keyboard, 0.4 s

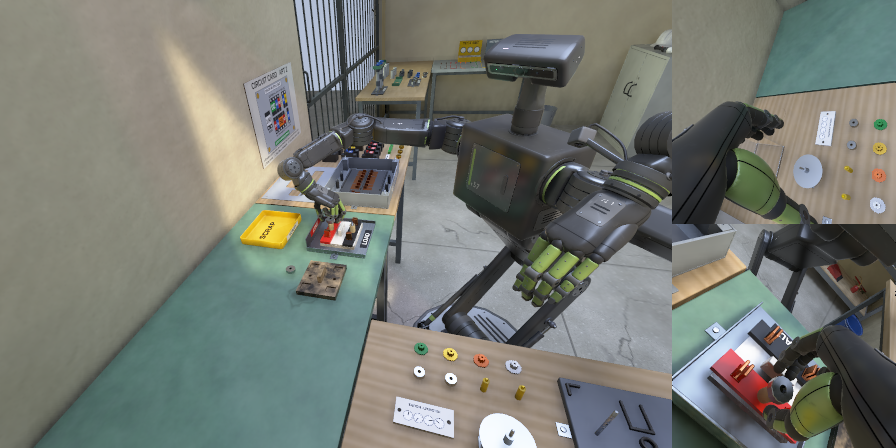R -71 610 897, 0 100 -2, 100 0 -9, 35, tips 15 22 124, 24 72 126, 6 72 125, -10 40 66, -21 39 59. L 298 365 345, 0 100 0, 93 0 36, 96, tips 15 12 123, 21 -106 124, 4 -106 125, -13 -107 122, -28 -104 102. Base. Camera 1537, -5 58 81, 100 8 0

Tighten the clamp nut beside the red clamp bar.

R> a1 r1 s2 q38 L> d1 s1
